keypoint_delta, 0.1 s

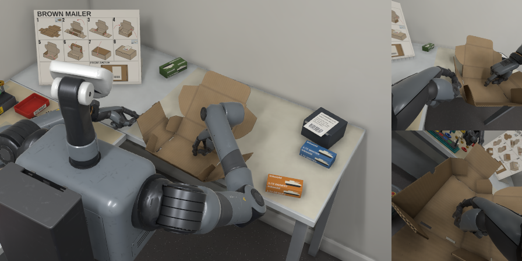R 82 1206 1203, 19 97 -14, -76 24 60, 0, tips 35 77 94, 29 110 121, 6 40 64, -13 37 59. L -198 1133 1242, 65 68 -35, -41 -8 -91, 0, tips 36 -76 96, 30 -110 121, 6 -40 65, -13 -38 60. Base. Camera 2035, 2 67 74, 100 -2 0

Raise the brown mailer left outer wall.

R499511500507497493508499493t500500500i499494502m500500500r500500500 L544476510463513476471513471t500499498i500500499m500500500r500500500 B500500500
